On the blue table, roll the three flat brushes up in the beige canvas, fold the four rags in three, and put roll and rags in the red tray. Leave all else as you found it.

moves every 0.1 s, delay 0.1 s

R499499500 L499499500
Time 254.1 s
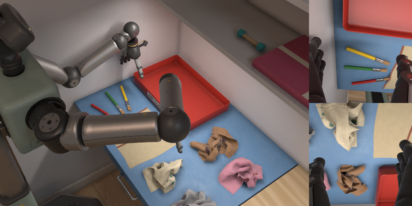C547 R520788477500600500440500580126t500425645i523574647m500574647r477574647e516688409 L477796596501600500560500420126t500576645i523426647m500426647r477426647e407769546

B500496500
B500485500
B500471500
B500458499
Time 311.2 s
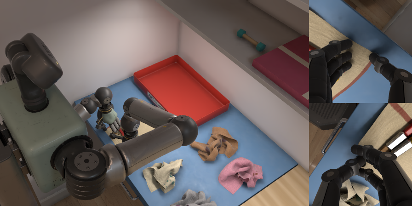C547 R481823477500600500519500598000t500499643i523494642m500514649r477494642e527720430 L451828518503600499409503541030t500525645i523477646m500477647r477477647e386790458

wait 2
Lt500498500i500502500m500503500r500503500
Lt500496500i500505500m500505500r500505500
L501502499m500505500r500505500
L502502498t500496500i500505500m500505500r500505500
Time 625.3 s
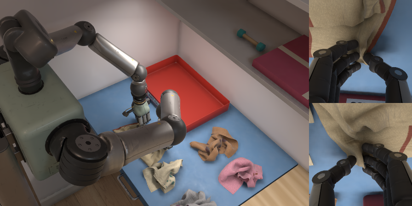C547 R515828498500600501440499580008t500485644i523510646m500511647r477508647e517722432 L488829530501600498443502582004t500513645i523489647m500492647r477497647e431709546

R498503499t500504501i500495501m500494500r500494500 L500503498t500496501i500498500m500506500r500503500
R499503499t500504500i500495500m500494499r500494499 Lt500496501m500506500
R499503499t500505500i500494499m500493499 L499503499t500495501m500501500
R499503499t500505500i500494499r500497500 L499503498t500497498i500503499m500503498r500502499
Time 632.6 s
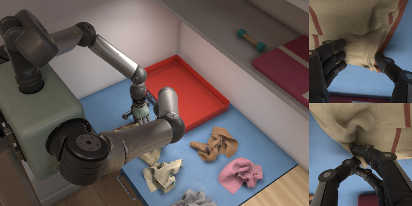C547 R512827500499600501440499580000t500493644i523495643m500509648r477493643e516722433 L487829526501600498442502582051t500535645i523467647m500467646r477467647e431710546

hold
hold
Lt500499500
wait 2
Lt500497500i500503500m500503500r500503500
L500502498t500495500i500505500m500505500r500505500
L500502497
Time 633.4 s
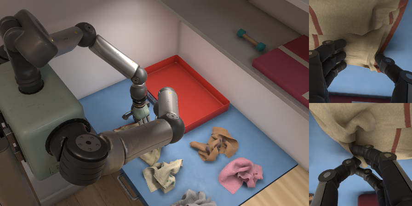C547 R512827500499600501440499580000t500493644i523495643m500509648r477493643e516722434 L487829526501600499442502582049t500535645i523468647m500468646r477468647e431710545

L500502497i500505500m500505500r500505500
L500503497t500496500i500505500m500505500r500505500
L500503497t500496500i500505500r500505500
L500502497i500505500m500504500r500505500
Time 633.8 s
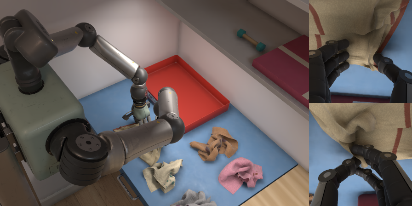C547 R512827500499600501440499580000t500493644i523495643m500509648r477493643e516722434 L488829525501600499442502582040t500531644i523474646m500474646r477474647e432710545

L500502497t500496500i500505500m500504500r500505500
Li500505500m500504500r500505500
L499503497t500496500i500505500m500504500r500505500
L500503496i500505500m500504500r500505500
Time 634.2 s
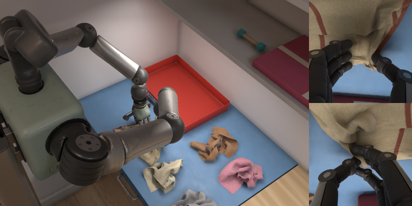C547 R512827500499600501440499580000t500493644i523495643m500509648r477493643e516722434 L488829525501600499442502582033t500529644i523479646m500478646r477480646e432710545

Lt500496500i500505500m500504500r500505500
L499502497i500505500m500504500r500505500
L499502497t500496500i500505500m500504500r500505500
L500502497t500497501i500505500m500504500r500505500
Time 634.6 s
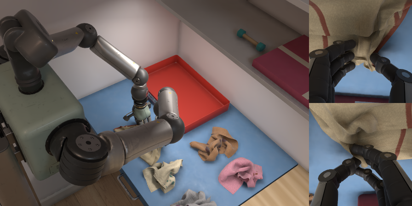C547 R512827500499600501440499580000t500493644i523495643m500509648r477493643e516722434 L489829524501600499442502582025t500525644i523484646m500483646r477486646e432710544

L500503497t500497501i500505500m500504500r500505500
Lt500497501i500505500m500504500r500505500
L499503497t500496500i500505500m500504500r500505500
L499502497t500496500i500505500m500504500r500505500
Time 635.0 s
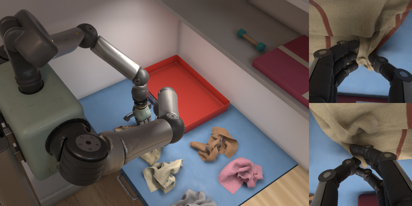C547 R512827500499600501440499580000t500493644i523495643m500509648r477493643e516722434 L489829524501600499442502582017t500522645i523490647m500487646r477491647e433710544

L500502497t500496500i500505500m500505500r500505500
L500503497t500496500i500505500m500505500r500505500
Lt500496501i500505500m500505500r500505500
L498502498i500505500m500505500r500504500
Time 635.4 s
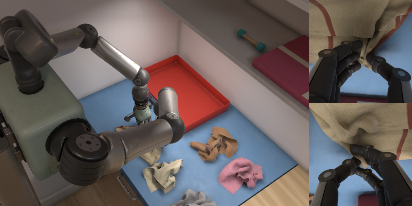C547 R512827500499600501440499580000t500493644i523495643m500509648r477493643e516722434 L490829523502600498443502582008t500518644i523495647m500493647r477497647e433711544

Lt500496501m500505500
L498503499t500495500m500505500
Lt500495500m500504500
Lt500499500m500501500
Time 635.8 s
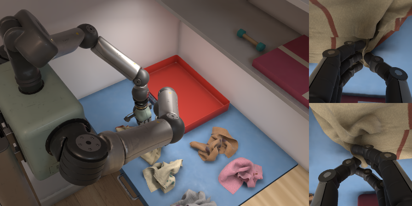C547 R512827500499600501440499580000t500493644i523495643m500509648r477493643e516722434 L490829523502600498443502582000t500514645i523499647m500496648r477499647e433710544

Lt500496498i500503499m500504498r500503499
Lt500492497i500504498m500505497r500504498
Li500504498m500506497r500504498
Lt500492497m500506498
Lt500491497i500503499r500503499
Lt500487494i500505498m500509496r500504498
Lt500486494m500510496r500505498
Li500504498
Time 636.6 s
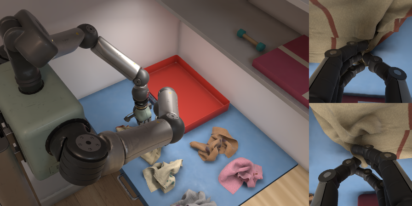C547 R512827500499600501440499580000t500493644i523495643m500509648r477493643e516722434 L490829523502600498443502582000t500513645i523504645m500496647r477504645e433711544

Lt500486494
hold
hold
R500497499 L498501499
R500495499 L498499499
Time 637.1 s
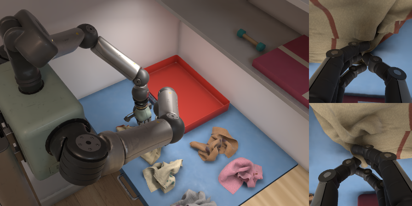C547 R512826500499600501440499580000t500493644i523495643m500509648r477493643e516722434 L490829523502600498443502582000t500512644i523506644m500495647r477507644e433710544

R499493498 L498497498
R499492498 L498494498
R498490498 L498491498
R498489498 L498490498m500511495
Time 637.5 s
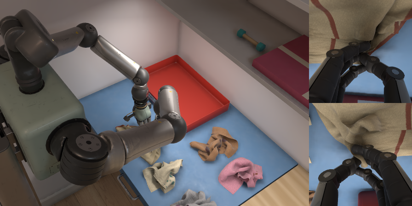C547 R512823500499600501440499580000t500493644i523495643m500509648r477493643e518720433 L489827523501600498442502582000t500507642i523507643m500495648r477508643e432709545

R498490497 L498490498
R497490497 L498490498
R496489496501500498500 L497490497501500499500
R495488496502500497500 L495490496503500497500
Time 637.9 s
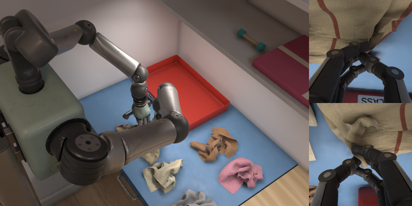C547 R511819499501600502440499580000t500493644i523495643m500509648r477493643e520719431 L488823522502600499442502582000t500506642i523507643m500495648r477508643e431707546

R493487494503500496500 L493489495504500496500
R492487493502501496500 L493489494503499497500
R490487493502501496500 L492489494503499497500
R490488493502500496500 L492490494503499497500i500496500m500509495r500496500
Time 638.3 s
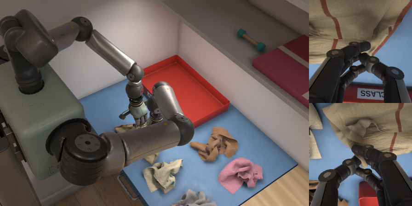C547 R508814497506600505440500580000t500493644i523495643m500509648r477493643e524717427 L486818520507600504442501581000t500506642i523507643m500495648r477508643e427705549

R490489492503500496500e506494495 L491491494503499497500
R490490492503500496500e506491497 L491491493503500497500
R490491492502500497500e504490500 L491492493503500497500t500499500i500496502m500506497r500495502
R489492491502500497500e503491500 L491493493503500497500t500505502i500494503m500503498r500493503
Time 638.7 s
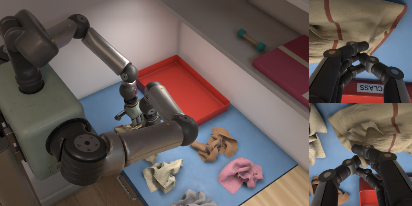C547 R504810494512599509440500580000t500493644i523495643m500509648r477493643e526714426 L482815518512599508441500581000t500506642i523503643m500494648r477503644e424703551

R489493491502500497500e502494500 L491494493503500497500
R489493491502500497500e502492502 L490495493502500497500t500504501
R488494491502500497500e502488504 L490495493502500497500
R488495491502500497500e500491504 L491495493502500497500t500499500i500500499m500503499r500501500
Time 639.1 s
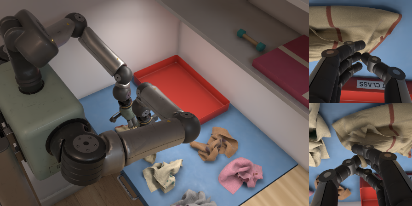C547 R499807491517598513440500580000t500493644i523495643m500509648r477493643e527710426 L478812515516598512441500581000t500511644i523499646m500495647r477498646e421703552

R490496492501500498500e500494503 L492496493502500497500t500493496i500503498m500506497r500504498
R492497494501500499500e500494503 L494498494t500488495i500505498m500508497r500506497
R496498496 L497499497t500492496i500503499m500507497r500503498
R499499498 L499499499501500500500t500499500i500498501m500503499r500498501
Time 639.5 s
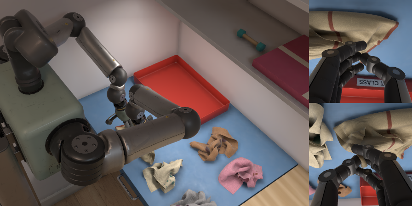C547 R496806488519597514440500580000t500493644i523495643m500509648r477493643e527707428 L476811513519597513441500581000t500507642i523502644m500495647r477502644e420703553

Lt500504501i500496502m500502499r500495502
Li500496502r500496502
hold
Lt500498499i500501500m500503499r500501500
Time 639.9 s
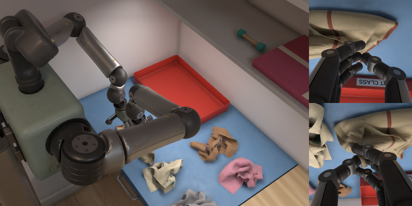C547 R496806488519597514440500580000t500493644i523495643m500509648r477493643e527708427 L476811513519597514441500581000t500511643i523498646m500495647r477498646e421703553

L502500500500501500500t500499500i500498500m500500499r500498500
R500500499 L505500502499501501500t500510502i500486502m500488501r500486502
R500501499500500499500 L509500506498502503500t500521502i500477501m500476500r500477501
R501502500 L514500508497503505500t500524501i500475500m500480500r500476500e510493497
R501503500 L516501509497503505500i500479500m500481500r500479500
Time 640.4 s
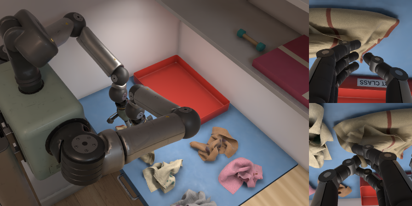C547 R496807488519597514440500580000t500493644i523495643m500509648r477493643e527708428 L478812516516598512443500582024t500522645i523483647m500481647r477483647e422702552

R501503500 L516502509498503505500t500510500m500489500
R501502499 L515503509498503505500i500493500
R501502499 L515504509497503505500
R501503499 L514507508496503505500
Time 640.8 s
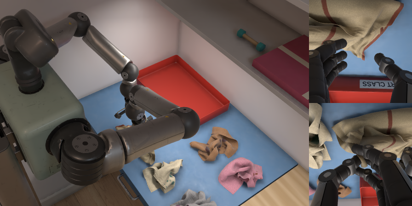C547 R497808489519597514440500580000t500493644i523495643m500509648r477493643e527709428 L485813520509599507447499585050t500535645i523467647m500467647r477467647e428701550

R500503500 L514509507496503506500
R500502500 L512509505496503505500
R501501500 L509508503497502504500
L505505502499501502500
